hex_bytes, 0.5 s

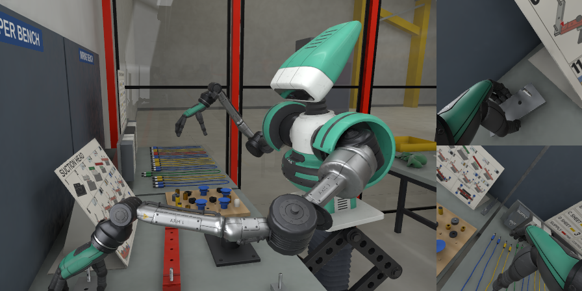R -114 239 1407, 0 100 0, -98 0 -21, 96, tips 15 -12 123, 21 106 124, 4 106 125, -13 107 122, -28 104 102. L -290 461 624, 0 100 1, 99 0 13, 51, tips 16 -14 124, 21 -80 125, 4 -80 125, -13 -80 121, -27 -76 110. Base. Camera 463, 0 20 98, 100 -1 0

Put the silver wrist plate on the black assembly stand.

80080080080080080000080080080080080080080080080080080080080080080081881F5A87F17FE7E2A007F88168018037E780E7FC7FE802800800800800800800800800800
